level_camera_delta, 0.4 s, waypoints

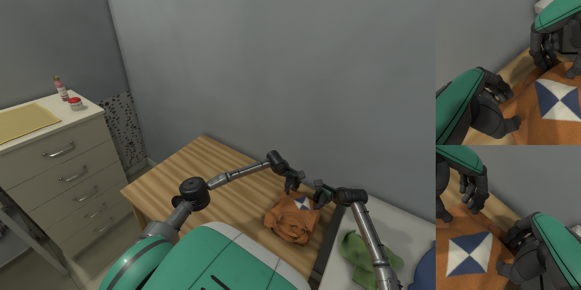R 434 727 525, -22 97 4, 38 5 92, 32, tips 15 23 124, 21 70 125, 4 71 125, -13 68 122, -27 70 109. L 348 726 592, 10 97 -20, -79 -4 -61, 33, tips 15 -23 124, 21 -71 125, 4 -71 125, -13 -69 121, -27 -72 109. Base. Camera 812, 2 63 78, 100 -3 0

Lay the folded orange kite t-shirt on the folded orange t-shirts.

R499500497500500500496t500503499i500497499m500498500r500496500l500496500 L497501498501500499494t500497500i500503500m500503500r500503500l500505500 B500500500
